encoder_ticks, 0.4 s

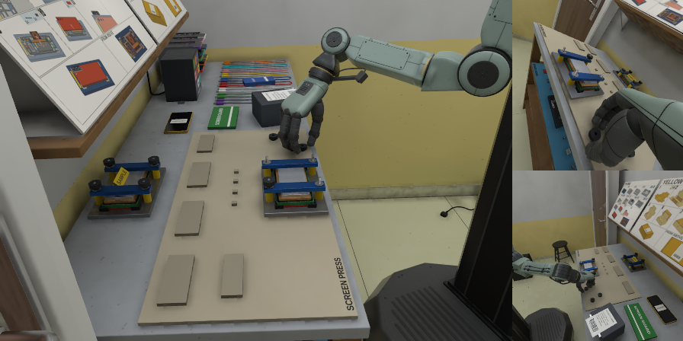R joints 54 2 97 36 -85 -69, 428 -261 28, 2 1 -100, 96 29 2, 38, tips 19 28 149, 31 85 149, 8 84 150, -14 48 79. Torso joints 731. Base. Camera 853 602 504, -28 -82 -50, -94 34 -3
2660,2065,3156,2454,1078,1263,38,19,28,149,31,85,149,8,84,150,-14,48,79,731,0,0,2048

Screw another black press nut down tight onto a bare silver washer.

2660,2065,3157,2454,1078,1263,24,19,35,149,31,79,149,8,76,150,-14,49,79,731,0,0,2048
